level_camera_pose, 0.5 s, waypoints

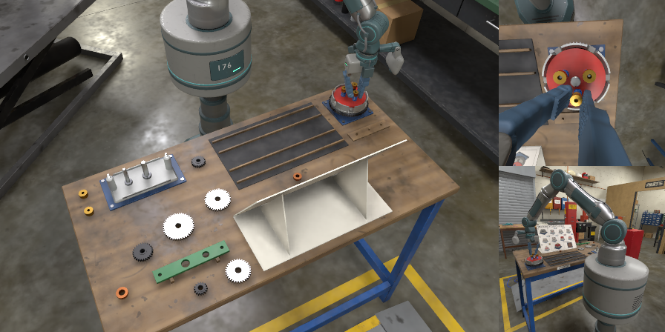R 351 998 1148, 0 100 0, 99 0 13, 18. Base. Camera 1084, -1 77 64, 100 1 0
R588750537500600500599500513018 B500500500

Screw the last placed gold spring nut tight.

R588750537500600500599500512033
